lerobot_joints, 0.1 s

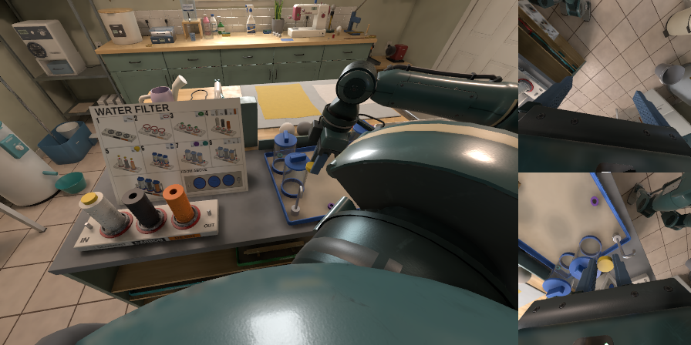R joints 85 117 -82 136 96 -83 -15, 241 -416 1060, 12 8 -99, -57 82 0, 29. L joints 140 84 -111 111 -74 115 -150, 330 419 1206, 0 0 -100, 0 100 0, 110. Torso joints 472. Base. Head -45 46. Camera 87 -57 1402, 49 -49 -72, -71 -71 0
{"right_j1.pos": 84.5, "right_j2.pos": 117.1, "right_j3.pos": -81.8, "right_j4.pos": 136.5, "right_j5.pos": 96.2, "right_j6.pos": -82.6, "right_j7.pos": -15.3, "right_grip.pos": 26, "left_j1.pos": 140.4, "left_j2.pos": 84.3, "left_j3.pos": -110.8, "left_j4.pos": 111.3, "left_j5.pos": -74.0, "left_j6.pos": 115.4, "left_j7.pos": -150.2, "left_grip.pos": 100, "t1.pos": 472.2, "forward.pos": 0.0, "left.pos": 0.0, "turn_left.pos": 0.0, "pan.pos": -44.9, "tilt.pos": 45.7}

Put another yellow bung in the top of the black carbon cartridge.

{"right_j1.pos": 85.8, "right_j2.pos": 107.5, "right_j3.pos": -81.3, "right_j4.pos": 140.0, "right_j5.pos": 95.1, "right_j6.pos": -83.5, "right_j7.pos": -2.5, "right_grip.pos": 21, "left_j1.pos": 140.2, "left_j2.pos": 84.4, "left_j3.pos": -110.9, "left_j4.pos": 111.4, "left_j5.pos": -74.1, "left_j6.pos": 115.1, "left_j7.pos": -150.3, "left_grip.pos": 100, "t1.pos": 473.7, "forward.pos": 0.0, "left.pos": 0.0, "turn_left.pos": 0.0, "pan.pos": -44.8, "tilt.pos": 45.7}
